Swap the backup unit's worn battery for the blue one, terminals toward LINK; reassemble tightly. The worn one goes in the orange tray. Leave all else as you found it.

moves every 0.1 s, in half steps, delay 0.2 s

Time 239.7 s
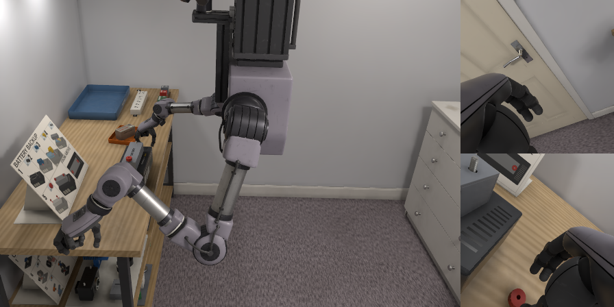C530 R406763713500600500400500500039t515520624i523574626m505573625r489540566l473538559e497691676 L411709469500600500596500529060t515491624i524416625m505416625r489460566l473463559e497712479

R499560498501500502500
R498550501
R500530500
hold
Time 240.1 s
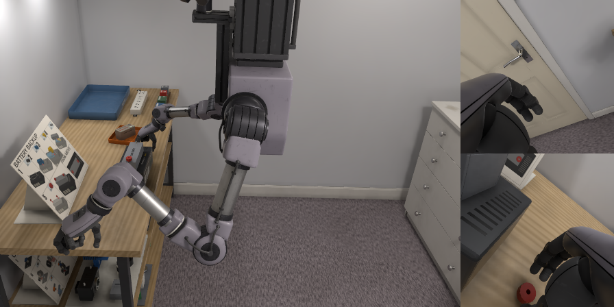C530 R406771712500600500400500500039t515520624i523574626m505573625r489540566l473538559e493693672 L411709469500600500596500529060t515491624i524416625m505416625r489460566l473463559e497712479

hold
Rt500502500i500498500m500498500
Rt500505500i499494500m500495500
Rt500508500i499491500m500491500
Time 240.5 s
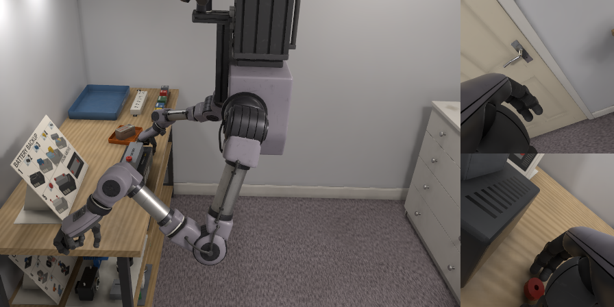C530 R406775712500600500400500500039t515520624i523574626m505573625r489540566l473538559e490693670 L411709469500600500596500529060t515491624i524416625m505416625r489460566l473463559e497712479

Rt500510500i499494500m500495500
Rt500504500i499494500m500495500
Rt500504500m500496500
Rt500504499i500497499m500497499
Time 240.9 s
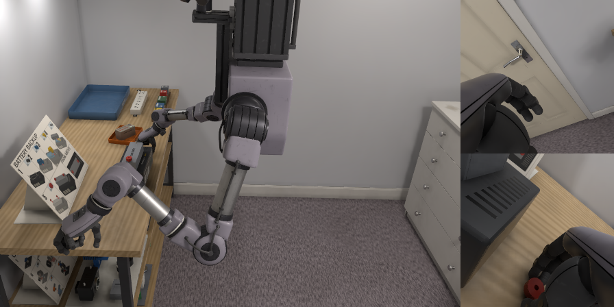C530 R406775712500600500400500500024t515528624i522566626m505566625r489540566l473538559e490693670 L411709469500600500596500529060t515491624i524416625m505416625r489460566l473463559e497712479

Rt501516495i499493497m500494497r500500498l500500498
Rt502525491i499488496m500490495r500500497
Rt503525490i499487496m500489495r500500497l500500498
Rt503525490i499485495m500488495r500500497l500500498
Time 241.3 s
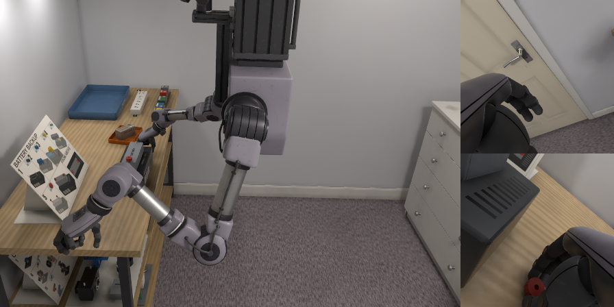C530 R406775712500600500400500500018t515530624i522564625m505563625r489540565l473538559e490693670 L411709469500600500596500529060t515491624i524416625m505416625r489460566l473463559e497712479

Rr500500497l500500498
Ri499484495r500500497l500500498
R500498500500496500500t503520493i499486496m500490496r500500497l500500498
R500486500500478500500t502515495i499489497m500493497r500501497l500501498
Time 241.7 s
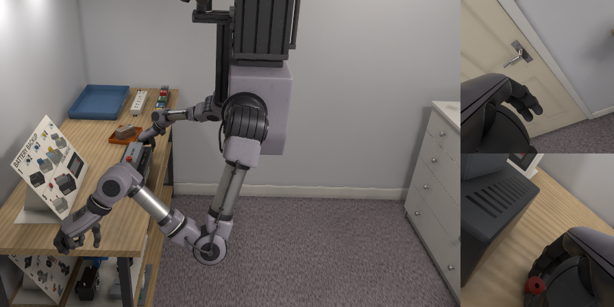C530 R406775712500600500400500500016t515533623i522564625m505562624r489540561l473538556e490693670 L411709469500600500596500529060t515491624i524416625m505416625r489460566l473463559e497712479

R498466501500458500500t502514496i499490497m500493498l500501498
R496428502500444500500t502513496m500494498r500501498l500501498
R498396496500436500500t502515496r500501499l500501498
R498384477499428498500t502516495m500493497r500501499
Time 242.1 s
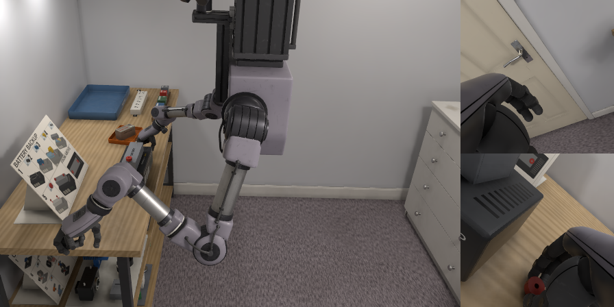C530 R406772712500600501401500485017t515532624i522564626m505562625r488541558l473539553e488691672 L411709469500600500596500529060t515491624i524416625m505416625r489460566l473463559e497712479

R496390453499420498500t502517494r500501499l500501499
R491402427497414499500t502516495r500501499
R488412413497410499500
R487416405497408499500t502517494
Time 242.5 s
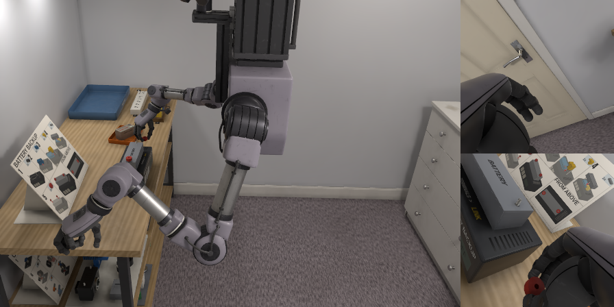C530 R406751708500600501421500439017t515531624i522564625m505562625r488542556l472540551e488682680 L411709469500600500596500529060t515491624i524416625m505416625r489460566l473463559e497712479

R488424407499410498500
R489444419499418498500
R490470436499430498500t503517494i499489496
R495502460498452496500t503518494m500492497
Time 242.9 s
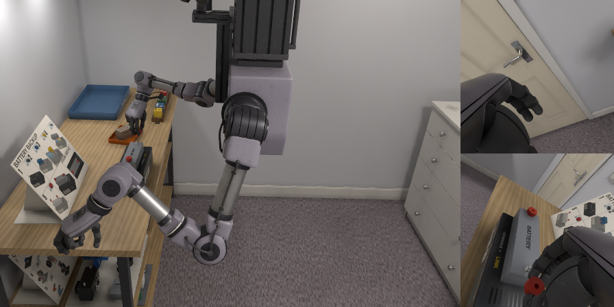C530 R403733689499600501473500404017t515532624i522564625m505562625r488543556l472540551e478681676 L411709469500600500596500529060t515491624i524416625m505416625r489460566l473463559e496712480

R499526483498474496500t503519494i499488496
R501524497499490498500t502521493i499487496m500491496
Rt502521492
hold
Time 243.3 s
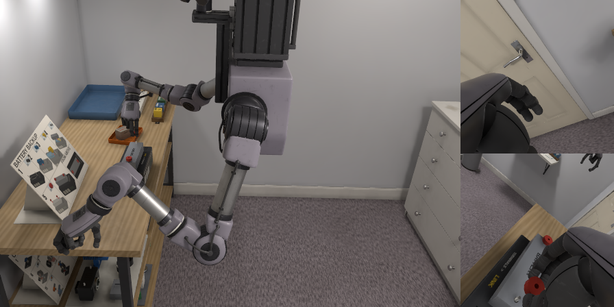C530 R402732681499600500509500400017t516532624i522564625m505562625r488543556l472540551e467682668 L411709469500600500596500529060t515491624i524416625m505416625r489460566l473463559e496712480

Rt503520493m500492497
R499504498
R498514501
R497526503
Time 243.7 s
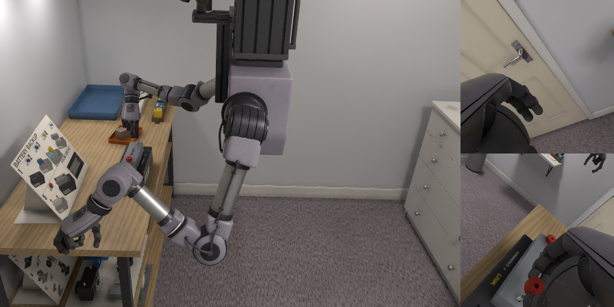C530 R402733681500600500510500401016t515532624i522564625m505562625r488543556l472540551e466682667 L411709469500600500596500529060t515491624i524416625m505416625r489460566l473463559e497712479

R498524505t502518494i499488496
R499518503m500493497
R501514502502500499500
R500512500t502517494
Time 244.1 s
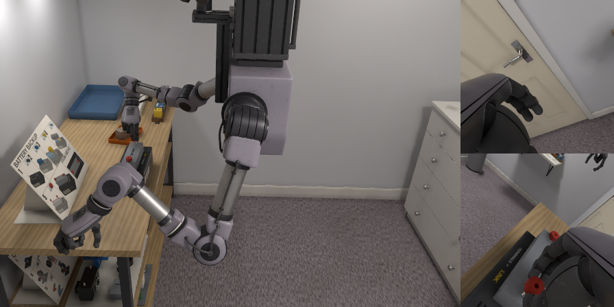C530 R402737681500600499510500401016t515532624i522564625m505562625r488543556l472540551e464681665 L411709469500600500596500529060t515491624i524416625m505416625r489460566l473463559e497712479

R500508500
hold
Rt502519493m500492497
Rt502520493i499487496
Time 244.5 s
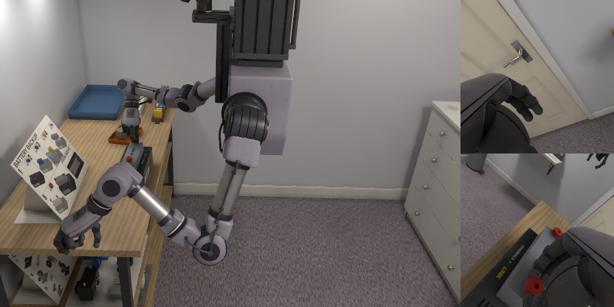C530 R402740681500600500510500401017t515532624i522564625m505562625r488543556l472540551e463681664 L411709469500600500596500529060t515491624i524416625m505416625r489460566l473463559e497712479

R500500500t502521493
R500504500
R500506500500504500500t503520493
R500506500500524500500t503519494i499488496
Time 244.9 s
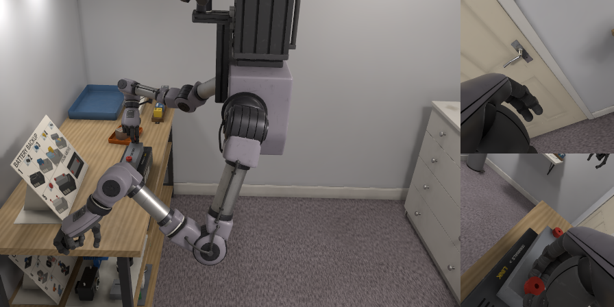C530 R402740681500600500510500401016t515532624i522564625m505562625r488543556l472540551e463681664 L411709469500600500596500529060t515491624i524416625m505416625r489460566l473463559e497712479

R501502502500548500500t503518494m500492497
R503502503501576502500t503517494m500493497
R503502503501594502500i499489496
R504502500500604500500t502516495
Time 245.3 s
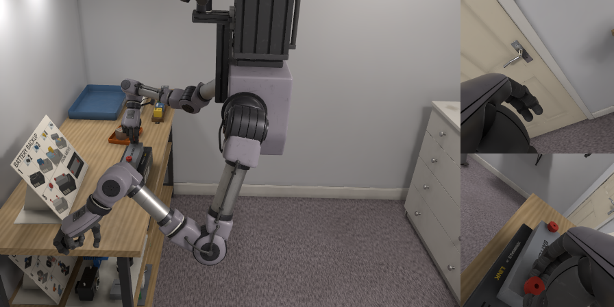C530 R402741681500600500493500400016t515532624i522564625m505562625r488543556l472540551e469684667 L411709469500600500596500529060t515491624i524416625m505416625r489460566l473463559e497711479

R504502500498606501500t502518494i499487496m500492497
R504502498499608503500t502522492i499485495m500490496
R504502498499608503500
R503502497499608503500t503522492
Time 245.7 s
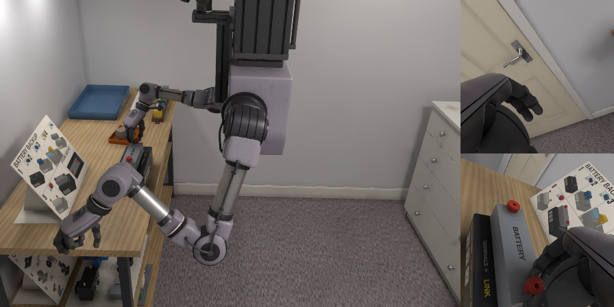C530 R402741681501600501430501429016t515532624i522564625m505562625r488543556l472540551e494687678 L411709469500600500596500529060t515491624i524416625m505416625r489460566l473463559e497711479

R503502497501608502500
R503502497501608502500t504521492i499486496
R502502495501608502500
R500502496502606499500t504519493m500491496
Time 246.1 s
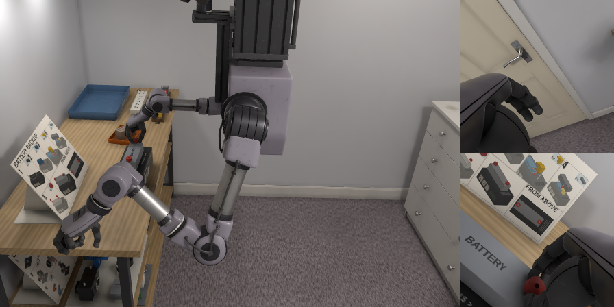C530 R402741681501600500400501498016t515532624i522564625m505562625r488543556l472540551e508693675 L411709469500600500596500529060t515491624i524416625m505416625r489460566l473463559e497712479

R500502496502610499500t503518494i499486496
R500502496502608499500t502517494i499487496m500492497
R500502496501608497500t502516494
R498502496499610498500t502515495i499488496m500493497
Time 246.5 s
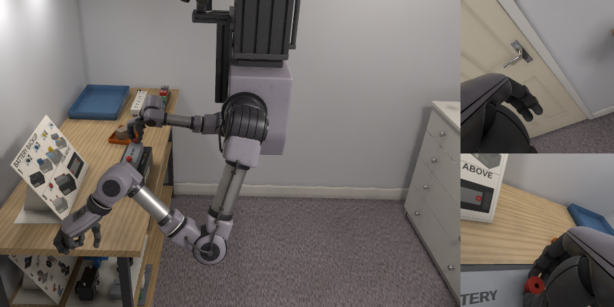C530 R402741680500600500426500568016t516532624i522564626m505562625r488543556l472540551e502707656 L411709469500600500596500529060t515491624i524416625m505416625r489460566l473463559e497712480

R498502496501610497500
R498502496501606497500t502517495i499488496
R498500496501606497500t502514496i499490497m500494498
R498500496501588497500t501505499i500497500m500498500
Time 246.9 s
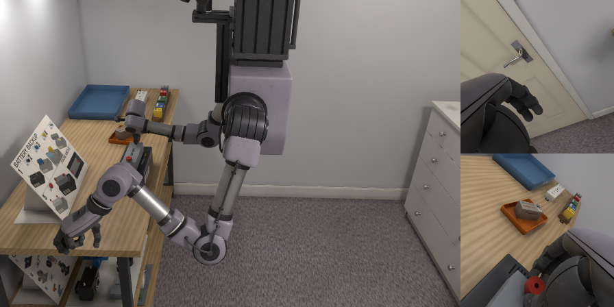C530 R402741680499600499494501600016t515532624i522564625m505562625r488543556l472540551e483708640 L411709469500600500596500529060t515491624i524416625m505416625r489460566l473463559e497712480

R498500496501562497500t501500500i500501500m500501500
R501500497499516498500t500499500
R502502499499468498500i500500499m500500499
R503502501500428500500t500499500i500500499m500500499
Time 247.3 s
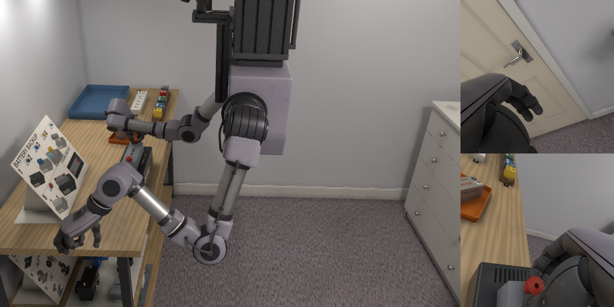C530 R402741680500600500553500585019t515531624i522565626m505564625r488543556l472540551e467701636 L411709469500600500596500529060t515491624i524416625m505416625r489460566l473463559e497712479

R503500501500404500500t500497500i500502500m500503500
R503500501500392500500t500493500i501506500m500507500r500499503l500499502
R501500502500392500500m500507500r500499505l500499504
R500500500499392503500t500495500i500503500m500504500r500499505l500499504
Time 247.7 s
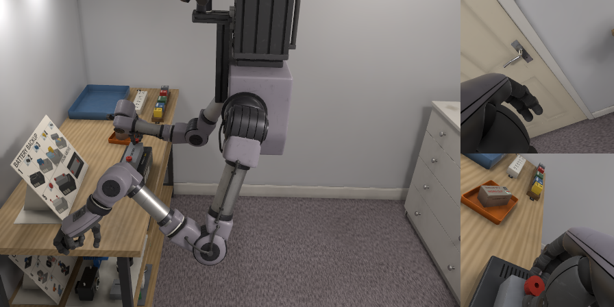C530 R402741680500600500514500599022t515530624i522567625m505565625r488543556l472540551e477706638 L411709469500600500596500529060t515491624i524416625m505416625r489460566l473463559e497712479

R500498500499394503500r500499506l500499505
R501498502498392501500i500499500r500499505
R501500502498394501500r500499504l500499503
R501500502498392501500l500499502
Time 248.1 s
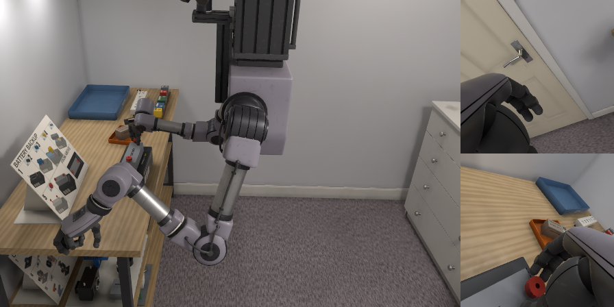C530 R402741680501600501440500580034t515523624i523572625m505572625r489541562l473539556e497709650 L411709469500600500596500529060t515491624i524416625m505416625r489460566l473463559e497711479

R501498502496394502500
R499498503496392502500
R500498504497394499500
R499498503497394499500
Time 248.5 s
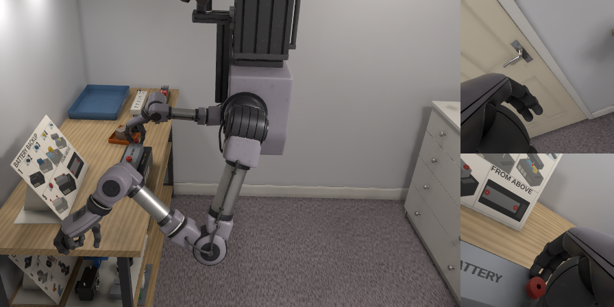C530 R402741680501600501401501514034t515523624i523571625m505572625r489540566l473538559e507697671 L411709469500600500596500529060t515491624i524416625m505416625r489460566l473463559e497711479

R498496505497394499500
R499498503496392500500
R498498501497392499500t500501500i500499500
R497496499497392499500t500504500i500495500m500496500
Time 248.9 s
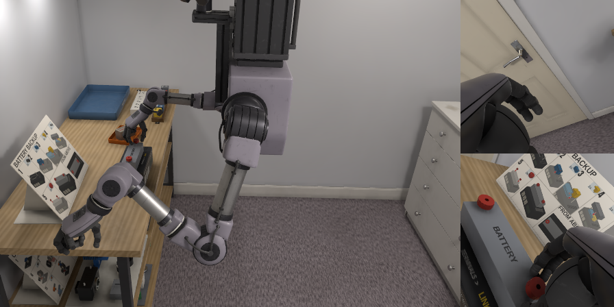C530 R402741681501600502419502442034t515523624i523571625m505572625r489540566l473538559e499688679 L411709469500600500596500529060t515491624i524416625m505416625r489460566l473463559e497712479

R497496499499394498500t500508500m500492500
R498496496498410496500t500504500i500495500m500491500
R500498496498436496500t500503500i500495500m500496500
R501498497500486496500t500503500i500495500m500497500
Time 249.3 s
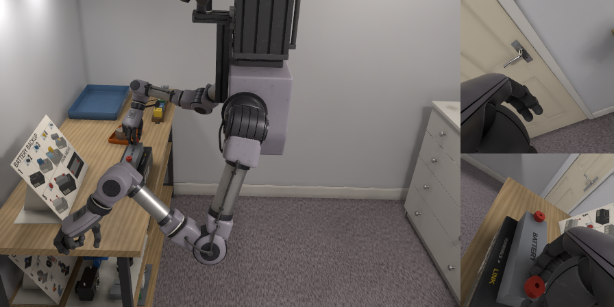C530 R402741681498600501482501402027t515526624i522568625m505568625r489540566l473538559e475686670 L411709469500600500596500529060t515491624i524416625m505416625r489460566l473463559e497712480

R502498499500534496500t500504499i500498499
R505500502501574497500t501514496i500494498m500494498r500500498l500500498
R503500501500598500500t503524491i499490496m500490495r500500497
R504500498498606501500t504525491i499487496m500488495l500500497
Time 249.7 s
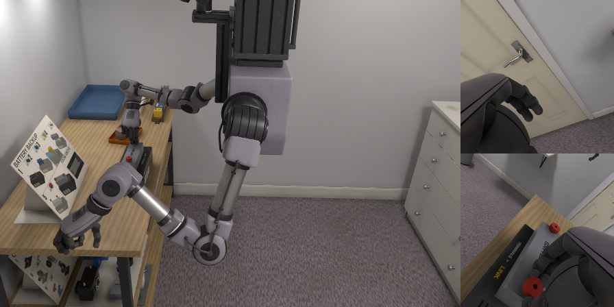C530 R402741681499600501498501400020t514528624i522564625m505562625r489540566l473538559e468684666 L411709469500600500596500529060t515491624i524416625m505416625r489460566l473463559e497712479

R504500498498608501500t504525491i499486496m500487495r500500497
R504498498498610501500r500500497l500500498
R503500497496608502500i499486495l500500498
R502500495497608503500t505522492i499487496m500489495r500501497l500500498
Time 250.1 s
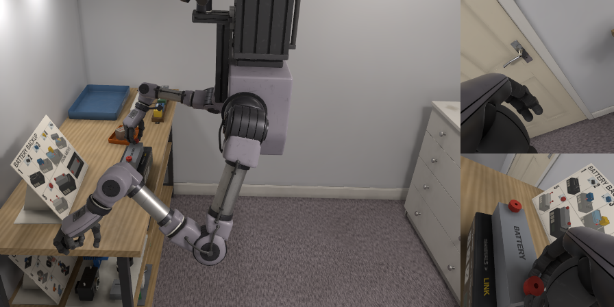C530 R402741681501600502432502427016t514532623i522564625m505561625r489540562l473538556e493688678 L411709469500600500596500529060t515491624i524416625m505416625r489460566l473463559e497711479

R502500495499608503500t505519494i499489497m500491496l500501498
R500500496499610503500t505516494i499491497m500492496r500501497l500501498
R500500496498610501500t504514496m500492497r500501498l500501498
R498500496500610500500t504512496i499492497m500493497r500501498l500501498
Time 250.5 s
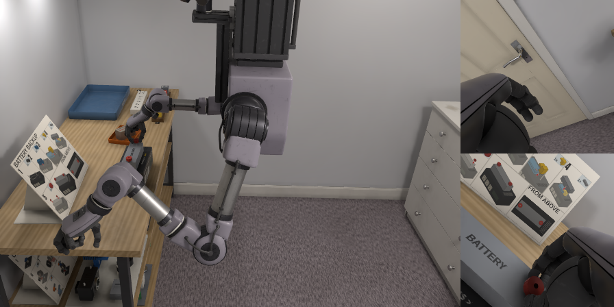C530 R402741681501600501400501495016t514532624i522564625m505562625r488541558l473538554e507693676 L411709469500600500596500529060t515491624i524416625m505416625r489460566l473463559e497712479

R498500496502612499500t503514496i499490497m500492497r500501499
R498500496502612499500t503516495m500491496r500501499l500501499
R497500497502612499500t503519493i499488496m500490495
R497498497502610499500t503520493m500490496
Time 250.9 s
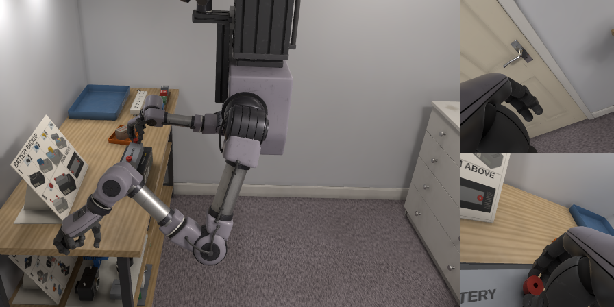C530 R402741681500600499425500566017t515531624i522564625m505561625r488542556l472539551e502706657 L411709469500600500596500529060t515491624i524416625m505416625r489460566l473463559e497712479

R497498497502612499500m500491496
R497498497500610500500t503521492i499488496m500490496
R495498498499606498500t502516495i499491497m500493497
R495498498501590497500t501506498i500497499m500498499
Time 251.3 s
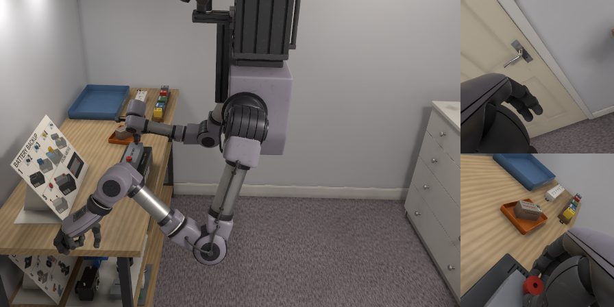C530 R402741681499600500494500600016t515531624i522564625m505560624r488543556l472540551e484708640 L411709469500600500596500529060t515491624i524416625m505416625r489460566l473463559e497712480

R497498499501570497500t501500500i500501500m500501500
R499498498502540499500t501499500
R498498501i500501500
Rt501499500m500500499
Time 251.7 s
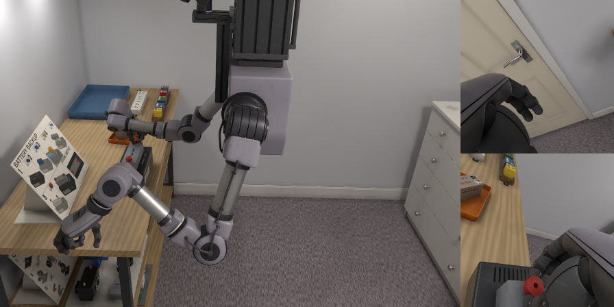C530 R402741680499600500554501584018t515530624i522565625m505562625r488543556l472540551e467701636 L411709469500600500596500529060t515491624i524416625m505416625r489460566l473463559e497712479

Rt501497500i500503500m500502500
Rt500493500i501506500m500508500r500499503l500499502
Rm500509500r500499505l500498505
Rt500496500i500503500m500506500r500499505l501498505
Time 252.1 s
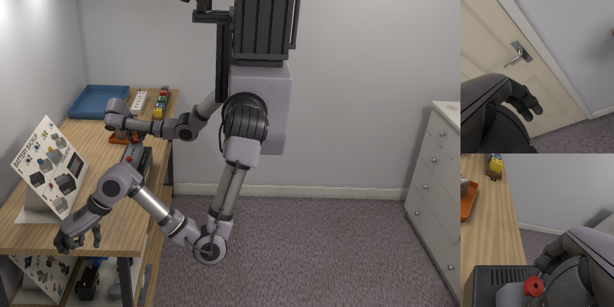C530 R402741680500600500559500581022t515528624i522566625m505564625r488543556l472540551e465699636 L411709469500600500596500529060t515491624i524416625m505416625r489460566l473463559e497712479

R500500500499492498500r500499506l500499505
R500500500499470498500r500499505l500500504
R502500499500444500500r500499504
R504502498500418500500r500499502
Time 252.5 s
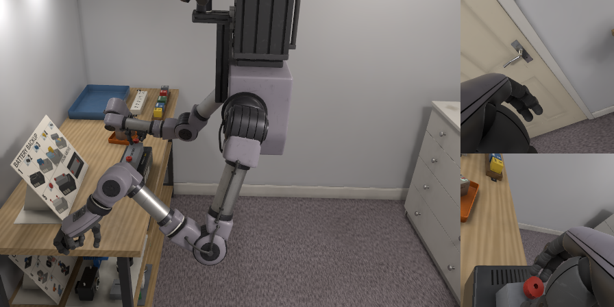C530 R402741680500600500558500582035t515522624i523572625m505572625r488541562l473538557e465700636 L411709469500600500596500529060t515491624i524416625m505416625r489460566l473463559e497712479

R502502499500400500500
R501500502498394501500
R501500502499392503500
R501500502499394503500
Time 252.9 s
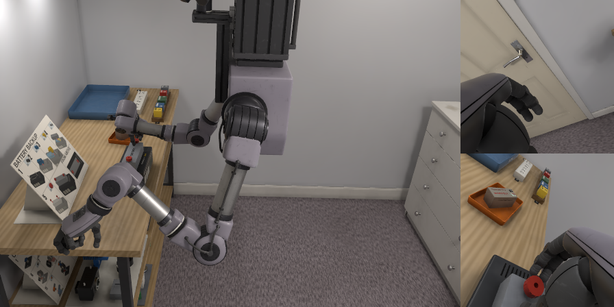C530 R402741680501600500508500600035t515522624i523572625m505572625r489540566l473538559e479707638 L411709469500600500596500529060t515491624i524416625m505416625r489460566l473463559e497712479

R502500499499392503500
R501498502498390501500
R501498502498392501500
R500498500498392501500
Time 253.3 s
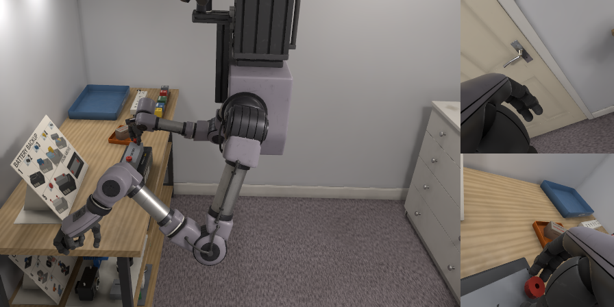C530 R402741680501600500436500576035t515522624i523572625m505572625r489540566l473538559e498708652 L411709469500600500596500529060t515491624i524416625m505416625r489460566l473463559e497711479

R500500500496394502500
R499500503496394502500
R500498504496394502500
R499498503497394499500
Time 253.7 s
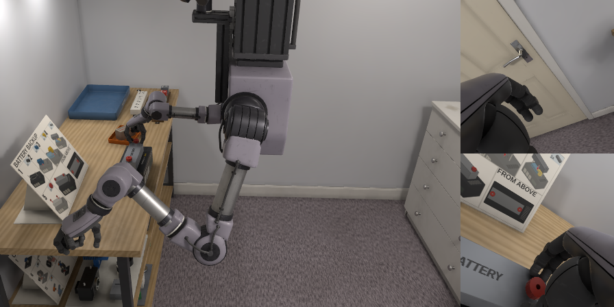C530 R402741680501600501400501509035t515522624i523572625m505572625r489540566l473538559e507696672 L411709469500600500596500529060t515491624i524416625m505416625r489460566l473463559e497711479

R499498503497394499500
R496496502497394499500
R498496501497390499500t500502500i500498500m500498500
R497498499497390499500t500505500i499494500m500495500
